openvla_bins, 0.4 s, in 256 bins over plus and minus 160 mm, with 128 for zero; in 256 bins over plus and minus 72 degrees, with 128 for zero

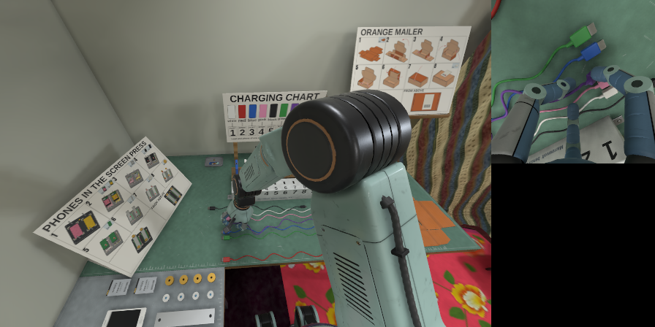R -35 241 696, -15 71 69, -52 -65 55, 38, tips 0 -4 146, 30 17 147, -37 22 147. Base. Camera 695, 0 -71 -71

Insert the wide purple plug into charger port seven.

128 125 125 128 128 128 69 128 128 128 128 128 128 128 128 128 128 128 128
